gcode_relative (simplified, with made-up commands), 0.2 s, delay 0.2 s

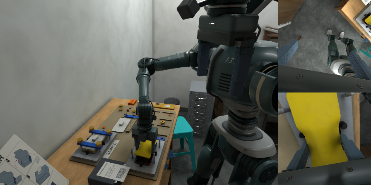R 412 -61 63, 0 0 -100, -88 48 0, 66. L 331 301 525, 0 0 -100, 0 -100 0, 110. Base. Camera 549 628 649, -16 -91 -39, -98 18 -3

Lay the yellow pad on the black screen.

T1 G91 G1 X0.2 Y0.1 Z-3.3 A0.0 B0.0 C0.0 S66.1
